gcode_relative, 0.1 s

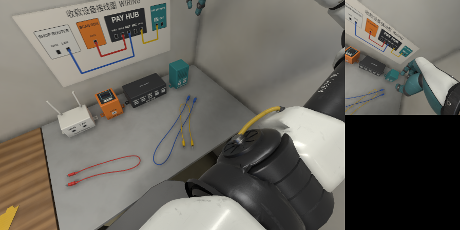R 400 -466 496, 7 0 -100, 97 -25 7, 16, tips 15 25 125, 16 68 125, 6 43 74, -10 40 66, -21 39 60. Base. Head -43 52. Camera 53 -57 662, 44 -42 -79, -68 -74 1

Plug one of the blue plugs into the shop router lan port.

G91 G1 X7.5 Y-9.9 Z-10.8 A0.5 B-0.9 C-2.8 S15.9
